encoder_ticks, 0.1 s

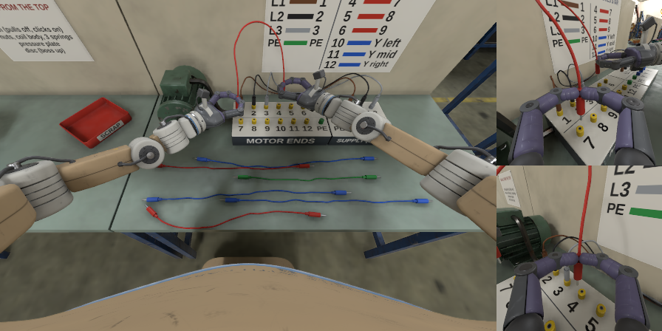R joints 52 24 -63 58 -2 14 144, 664 -112 167, 74 66 -9, 66 -75 -1, 0, tips 0 -9 130, 0 7 131. L joints 51 25 -79 78 14 -1 146, 590 28 170, 71 -70 -5, -70 -71 -1, 0, tips 0 9 130, 0 -7 131. Torso joints 509. Base. Head 0 57. Camera 91 -1 565, 54 0 -84, 0 -100 0
2641,2321,1334,2712,2023,2203,3685,0,0,-9,130,0,7,131,2623,2337,1154,2937,2213,2037,3708,0,0,9,130,0,-7,131,509,0,0,2048,2047,2699

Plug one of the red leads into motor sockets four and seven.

2602,2234,1356,2610,2127,2203,3635,0,0,4,120,0,-14,114,2597,2275,1156,2840,2254,2066,3702,0,0,-4,120,0,13,116,509,0,0,2048,2048,2699
